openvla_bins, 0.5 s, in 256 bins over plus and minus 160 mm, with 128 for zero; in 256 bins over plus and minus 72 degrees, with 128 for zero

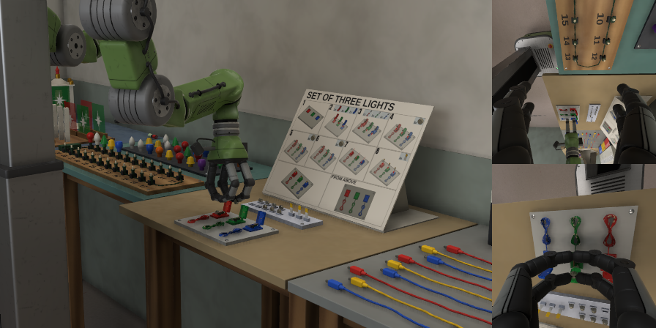R -36 87 1635, 5 100 -1, -60 4 80, 0, tips 18 -7 130, 18 5 130, -18 10 131, -18 -12 131. L -264 -131 1946, 21 97 -10, 82 -12 56, 126, tips 18 74 147, 18 -74 147, -18 -74 147, -18 74 147. Base. Camera 489, 0 -98 -21

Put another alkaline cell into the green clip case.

127 144 130 127 128 128 0 128 128 128 128 129 129 128 128 128 128 128 128 128 128 128 128 128 128 255 128 128 128 128 128 128 128 128 128 128 128 128 128 128 128
